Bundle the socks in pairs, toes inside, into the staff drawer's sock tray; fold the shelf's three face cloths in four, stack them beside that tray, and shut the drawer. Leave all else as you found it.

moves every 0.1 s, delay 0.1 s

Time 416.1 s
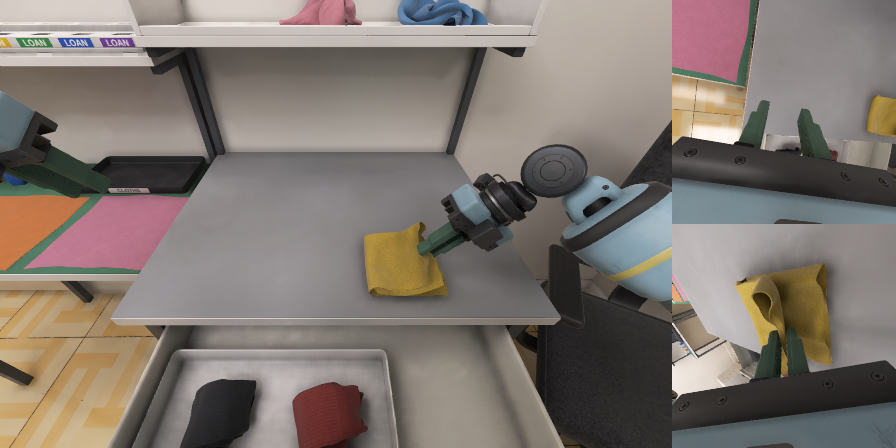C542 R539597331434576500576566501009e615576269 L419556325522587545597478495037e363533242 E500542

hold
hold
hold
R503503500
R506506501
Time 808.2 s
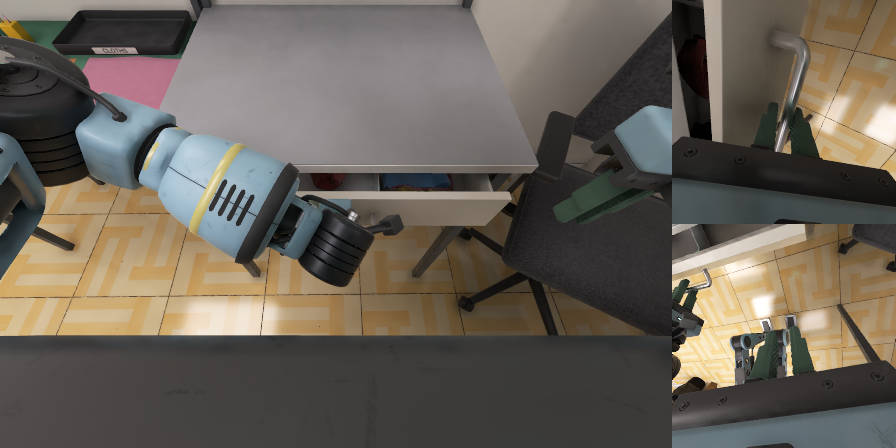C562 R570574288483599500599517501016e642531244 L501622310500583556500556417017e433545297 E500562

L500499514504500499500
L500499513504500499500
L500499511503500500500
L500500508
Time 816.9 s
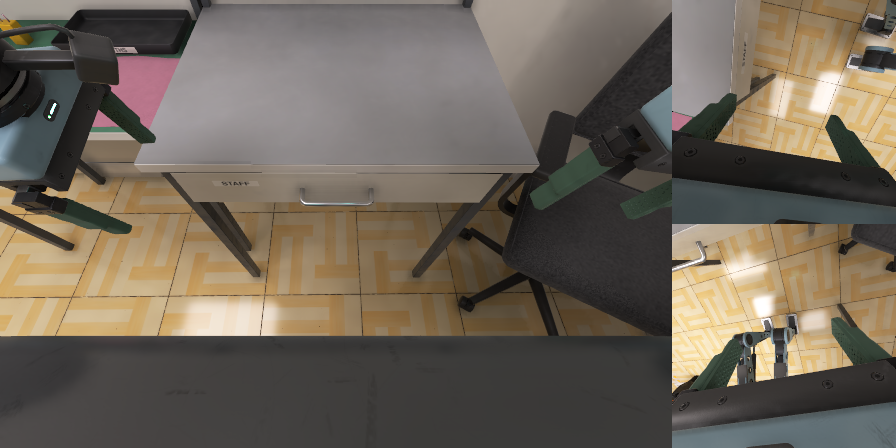C562 R570569287483598500598517501110e642530244 L441569298509598515500515401110e367523254 E500562

R500500500
hold
hold
hold
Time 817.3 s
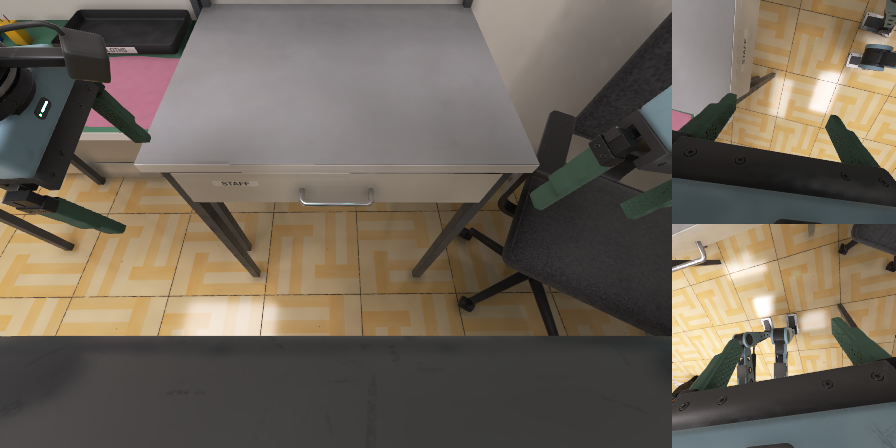C562 R570569287483599500598517501110e642530244 L440569297509599515500515401110e367523254 E500562

hold
hold
hold
hold
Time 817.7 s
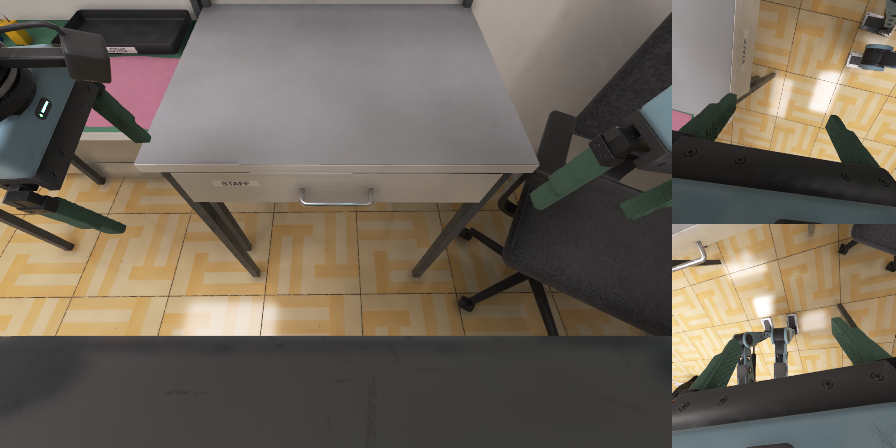C562 R570569287483599500599517501110e642530244 L440569297509599515500515401110e367523254 E500562

done
